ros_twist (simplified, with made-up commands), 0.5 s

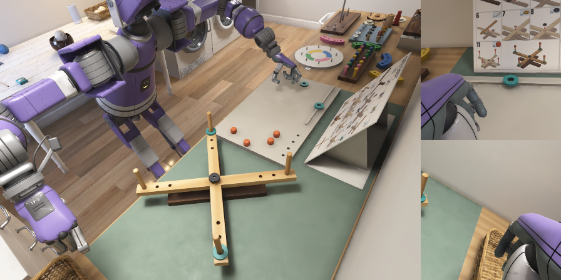R 470 -545 240, 0 0 -100, 99 -17 0, 29, tips 16 16 107, 16 77 108, 6 44 74, -10 40 66. L 476 404 71, 19 -41 -89, -91 -42 0, 29, tips 16 -16 107, 16 -78 107, 6 -43 74, -10 -40 66. Base. Camera 876 -542 736, -49 52 -70, 79 61 -10

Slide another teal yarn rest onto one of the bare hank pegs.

right_twist: {linear: {x: 0.000, y: 0.000, z: 0.000}, angular: {x: 0.00, y: 0.00, z: 0.00}}
right_gripper: {position: 0.029}
right_thumb: {thumb_x: 0.000, thumb_y: 0.000, thumb_z: 0.000}
right_index: {index_x: 0.000, index_y: 0.000, index_z: 0.000}
right_middle: {middle_x: 0.000, middle_y: 0.000, middle_z: 0.000}
right_ring: {ring_x: 0.000, ring_y: 0.000, ring_z: 0.000}
left_twist: {linear: {x: 0.038, y: 0.208, z: -0.028}, angular: {x: -0.02, y: 0.00, z: 0.70}}
left_gripper: {position: 0.029}
left_thumb: {thumb_x: 0.000, thumb_y: 0.000, thumb_z: 0.000}
left_index: {index_x: 0.000, index_y: 0.000, index_z: 0.000}
left_middle: {middle_x: 0.000, middle_y: 0.000, middle_z: 0.000}
left_ring: {ring_x: 0.000, ring_y: 0.000, ring_z: 0.000}
cmd_vel: {linear: {x: 0.000, y: 0.000}, angular: {z: 0.000}}
